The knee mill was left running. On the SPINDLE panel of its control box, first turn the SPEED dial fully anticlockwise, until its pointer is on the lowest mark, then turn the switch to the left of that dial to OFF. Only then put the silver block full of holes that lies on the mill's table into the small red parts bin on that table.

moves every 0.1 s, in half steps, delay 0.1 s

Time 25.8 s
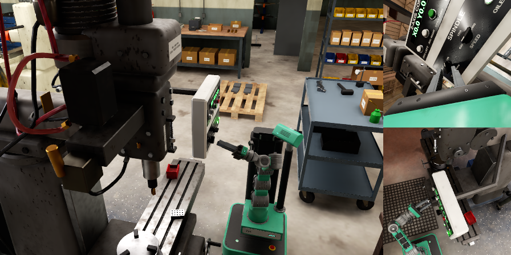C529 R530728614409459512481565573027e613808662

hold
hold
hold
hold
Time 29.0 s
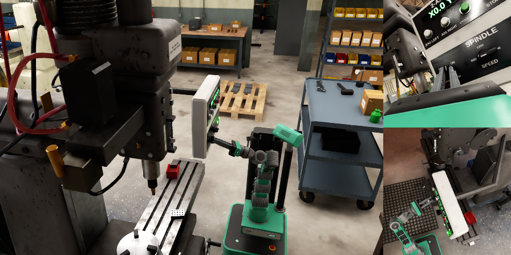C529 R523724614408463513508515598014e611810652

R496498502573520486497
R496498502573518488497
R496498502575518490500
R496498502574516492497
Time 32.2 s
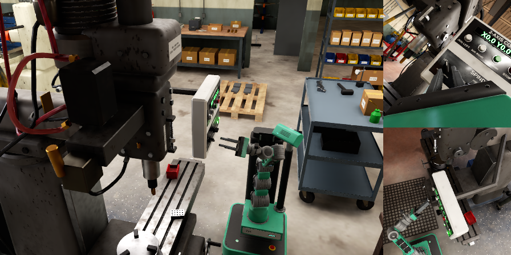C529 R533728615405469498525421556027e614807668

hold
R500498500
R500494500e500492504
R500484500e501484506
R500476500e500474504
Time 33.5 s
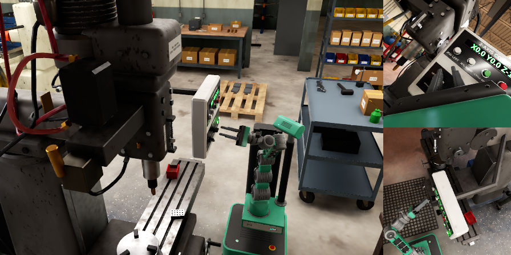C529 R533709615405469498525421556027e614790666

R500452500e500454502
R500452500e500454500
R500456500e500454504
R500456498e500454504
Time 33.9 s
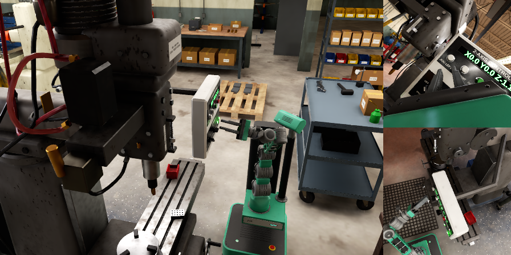C529 R533699615405469498525421556027e614781666

R500454500e500454502
R500452500e500454500
R500450500e500454500
R500452500e500454500
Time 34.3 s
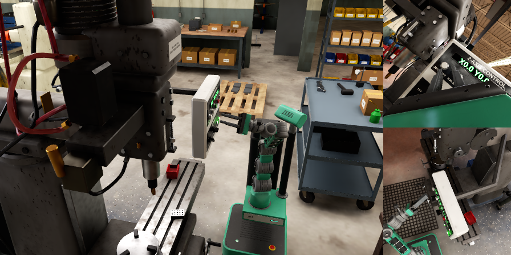C529 R533690615405469498525421556027e614771667

R500456498e500456504
R500456500e500456504
R500452500e500454500
R500454500e500454502
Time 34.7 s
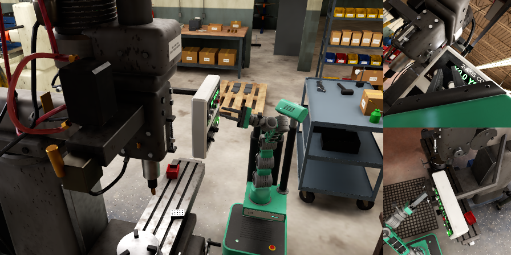C529 R533680615405469498525421556027e614761667

R500454500e500454502
R500454500e500454502
R500454500e500454502
R500454500e500454504
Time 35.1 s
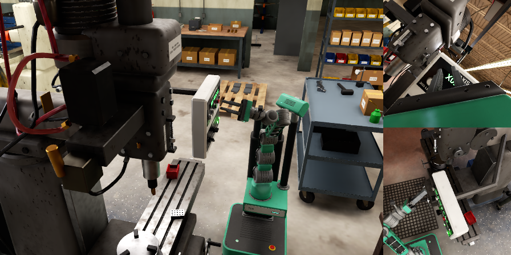C529 R533670615405469498525421556027e614751667

R500452500e500454500
R500452500e500454500
R500458500e499456506
R500466500e500454516
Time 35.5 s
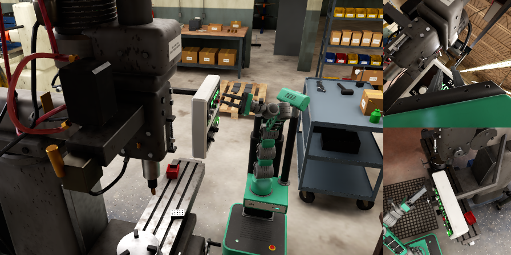C529 R533661615405469498525421556027e614742667

R500476500e499464514
R500484500e499480506
hold
hold
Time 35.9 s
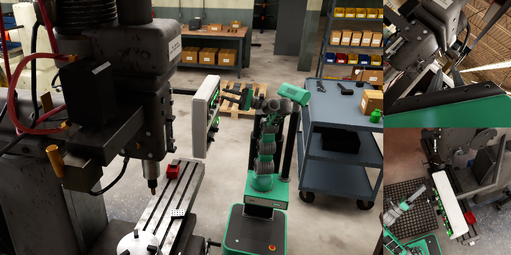C529 R533655615405468498525421556027e614734669

hold
R490510481501496494503
R478526462503492488507
R470542441504490481500
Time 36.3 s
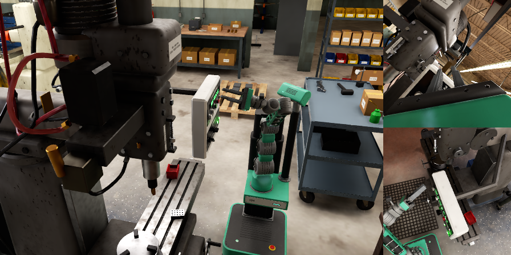C529 R532656614405470497523421556027e614734668

R467550433506490477512
R461560422507488473500
R459566416509486473505
R459568416507484473500
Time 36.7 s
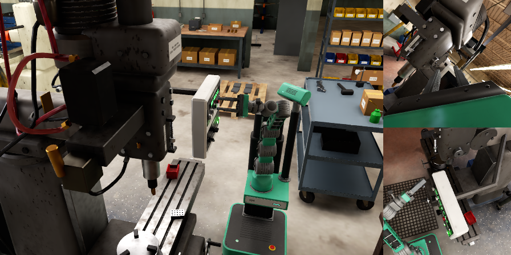C529 R525666600402485489506416554039e613736656

R461570416503484476505
R461572416499482476500
R461572418498480478505
R463570419500480482500
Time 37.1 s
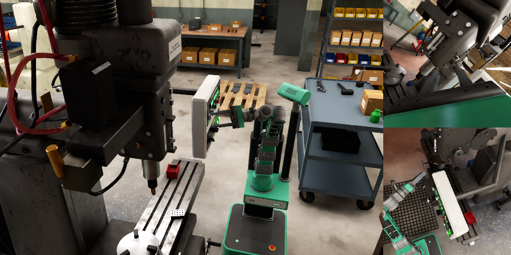C529 R517681582403504477485415551049e609741641

R465572421502480484505
R465576419506478483500
R465576421508478483506
R466574423508480483500
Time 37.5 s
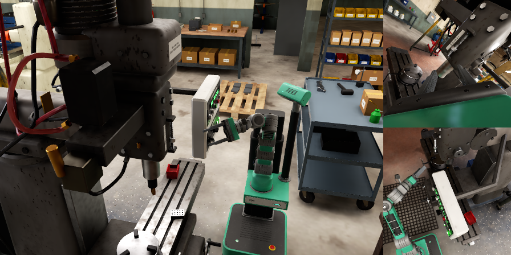C529 R509696565408516464467418546059e605741643

R467578421508480483505
R467578421508480483500
R468578427506480483506
R468582425506478483500
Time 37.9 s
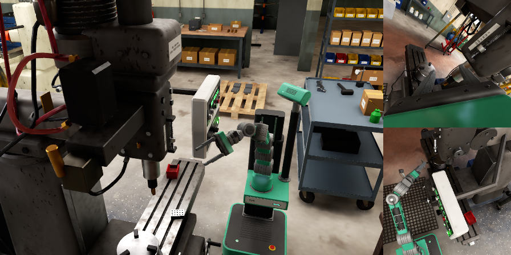C529 R503712549417530453452420536071e599744638

R468582429508480483505
R471584433508480483500
R471592433510480483506
R470590447510482483500
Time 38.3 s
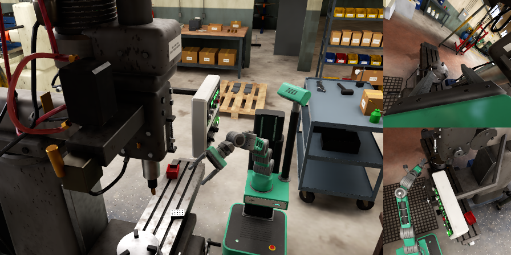C529 R496730534428543445438425523082e591749633

R471596453512482485506
R472604465514482482500
R476602480516484482506
R479608496518490480500
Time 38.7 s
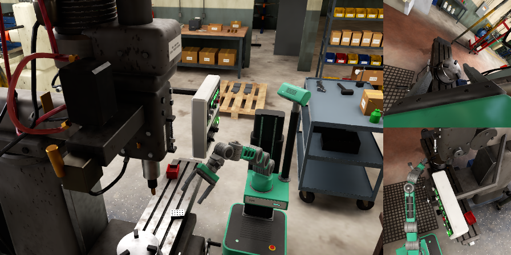C529 R490750525441556442427432508094e581759626

R481614510520494478505
R482608524518498478500
R481610532520502478500
R486606540520506478500
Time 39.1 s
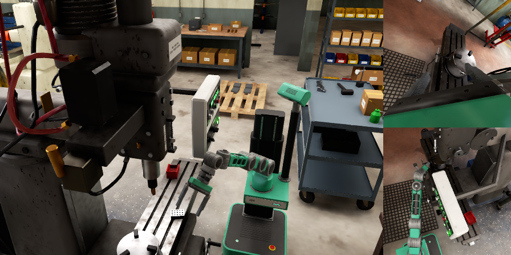C529 R486773526453572448418444496105e572768624

R485606546522508478500
R484602554522508480500
R484598558522508480500
R483590568522506480500
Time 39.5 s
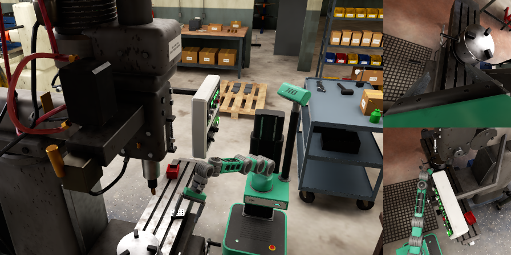C529 R482795535463585462410458493105e567774623

R478586577522506480500e462550504
R477574585520508480500e467534510
R478560593518508482500e480504518
R479548601518506484500e494466535
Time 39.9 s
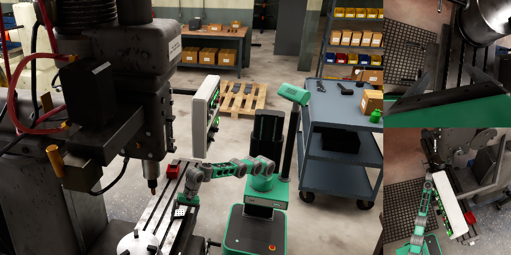C529 R478813550474594477404472493105e560781625

R481544605515504486500e498454538
R482534594513504489500e498464538
R482524580509504491500
R482514558507504493500
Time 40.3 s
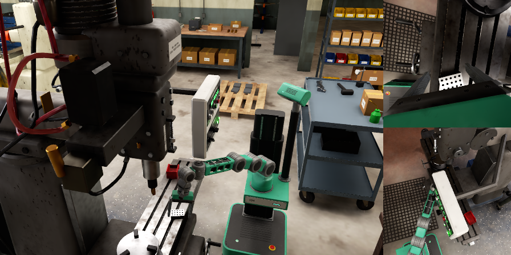C529 R473822571483598488402482494105e558775632

R487510544
R492508523
R499500510502500498500
R499498506
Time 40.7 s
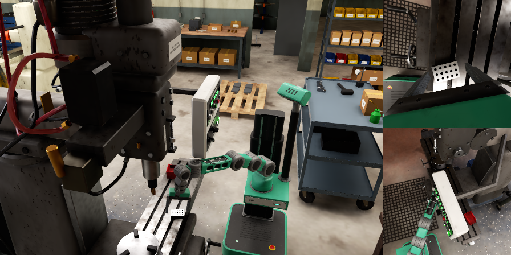C529 R471824579486599492401486494105e557774635

R497500506
hold
hold
hold
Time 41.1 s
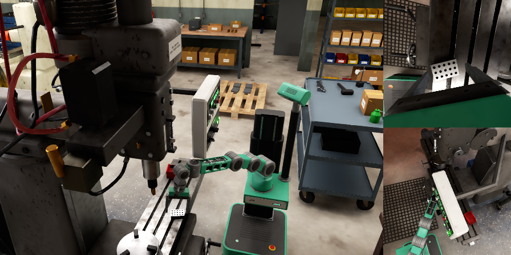C529 R470824580487599492401487495105e556776635

hold
R503498494
R505498491
hold
hold
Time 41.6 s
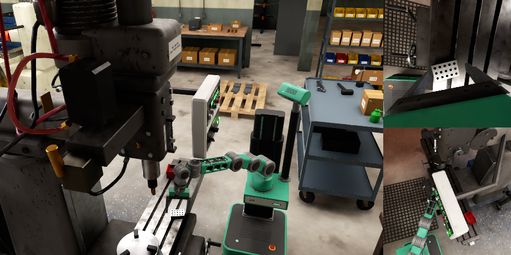C529 R471824579487599492401487495105e556776634

hold
R500506502
R500514502
R502520504500502498500
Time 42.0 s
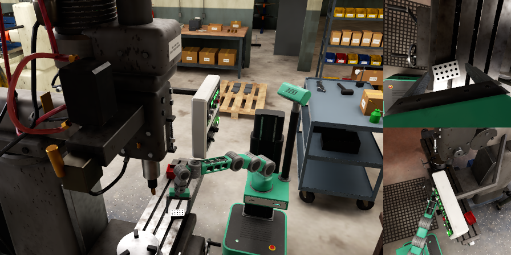C529 R471825579487599492401487495105e556775634

R502522504
R500516502500500498500
R500512500502500498462
R500506500
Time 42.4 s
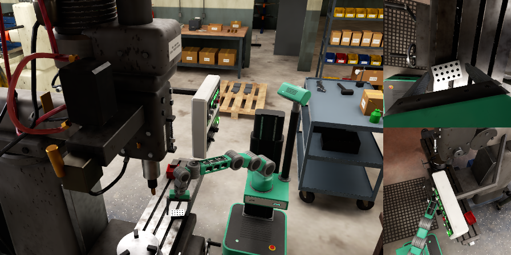C529 R471828580488599492401488495105e556774636

hold
hold
hold
hold
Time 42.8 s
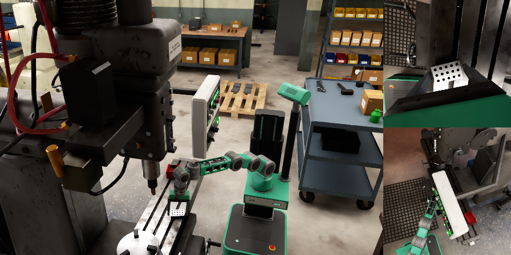C529 R471829580489599493401488495088e556775635

hold
hold
hold
R496494498498500500500
R491488495496502502500
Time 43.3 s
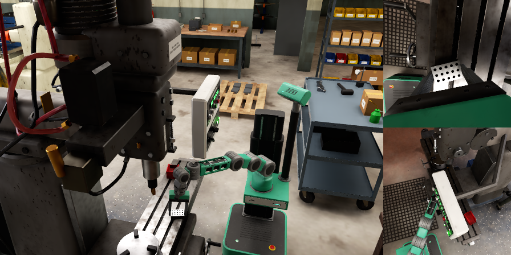C529 R471829580489599493401489495078e556775635

R480484486493508507500
R469480477489514513500
R459476470486520518500
R452476469484524520500
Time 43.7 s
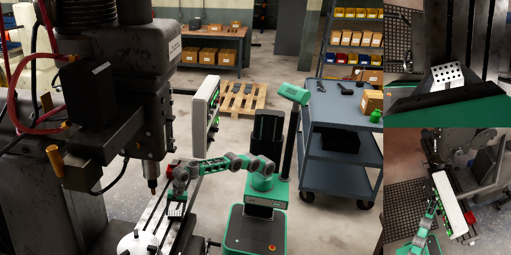C529 R466827576482598488402483503078e555777635

R446474469484526524500
R445474474485530526500
R452472483487532526500
R457472494489534525500
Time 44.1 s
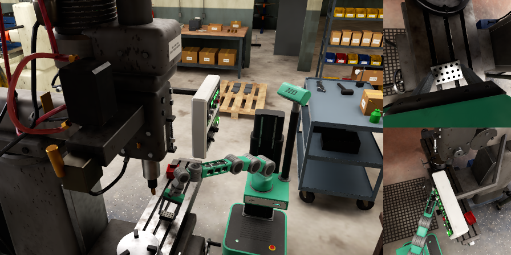C529 R455822570464592483408469525078e556779632

R467472510493534527500
R477470527495536527500
R487468546499536524500
R494470559499536524500
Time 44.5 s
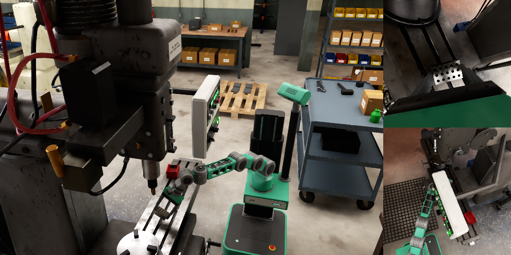C529 R449818573445583489424456548078e561773630

R501472570499536526500
R506470580497534526500
R511474587495532527500
R514480595493532527500
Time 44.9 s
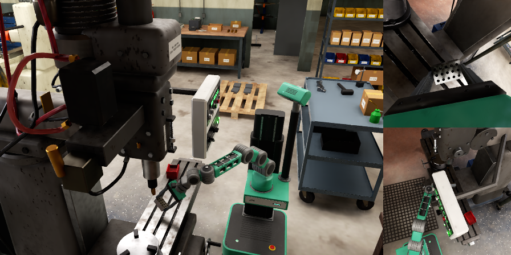C529 R448813588430571503447445565078e570762634

R517482601491530527500
R515484603488526523500
R515484603484522520500
R517482601482518518500
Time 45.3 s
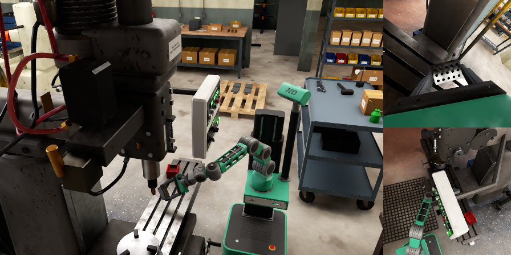C529 R451810608420559513471444578078e579752643

R517484599480516516500
R515484599480516516500
R515486599479516514500
R514486597479514514500
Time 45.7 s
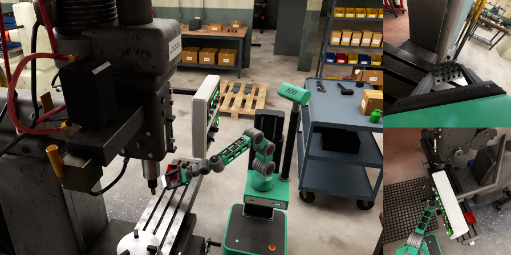C529 R454807629415551514487454588078e588745655

R515486599477514514500
R515486599477514512500
R514488597479514510500
R513490599477514510500
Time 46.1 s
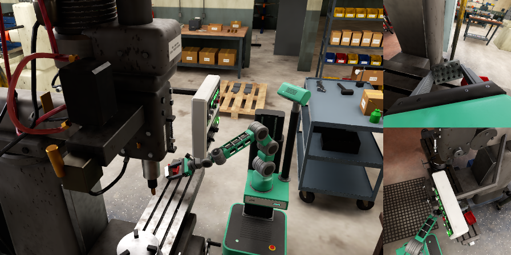C529 R456805649412545515500468595078e596741664

R513494599477514510500
R514498597477514509500
R513502585481512508500
R510504573485510506500
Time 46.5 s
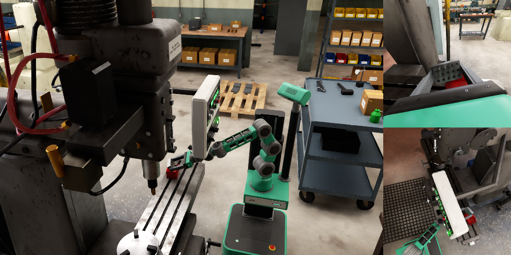C529 R459805670411542516510485598078e603740670

R508508557488508503500
R507506544490508503500
R505504524
R503500508
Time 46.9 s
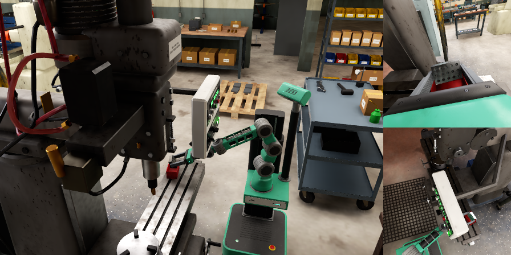C529 R460806681411542517516494598078e605740672

hold
hold
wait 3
R498496504
hold
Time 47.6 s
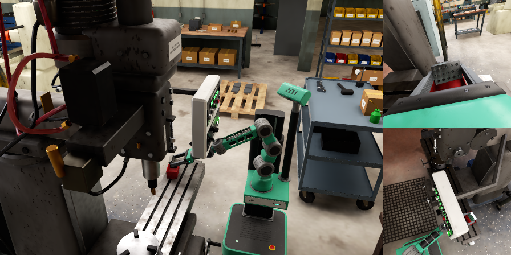C529 R460807681411542518517494598078e605740672

R498498504
hold
hold
hold
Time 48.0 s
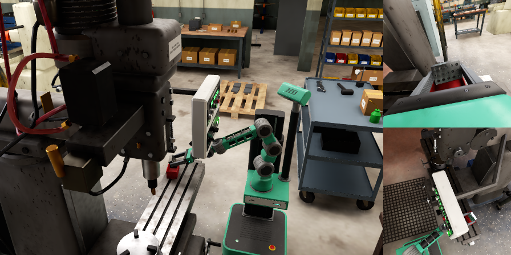C529 R460807682411542517516494598078e605740672

hold
R500494500
hold
Re506504501
R502498500e508510501
Re510514501
